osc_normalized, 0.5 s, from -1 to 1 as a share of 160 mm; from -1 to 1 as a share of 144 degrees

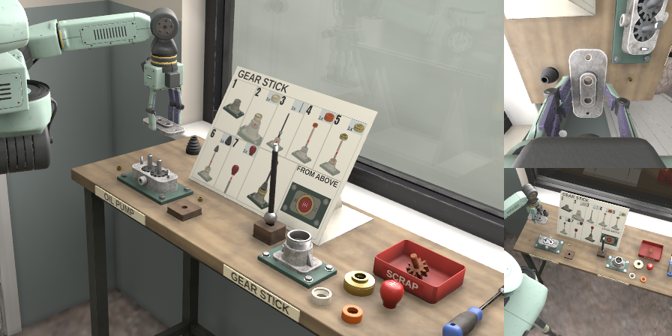R 655 228 114, 0 1 -100, -99 -13 0, 55. Base. Camera -100 -1219 700, 53 75 -40, 82 -56 5

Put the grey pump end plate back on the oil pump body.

[-0.454, -0.639, 0.003, -0.001, 0.001, 0.011, 0.24, 0.000, 0.000, 0.000]
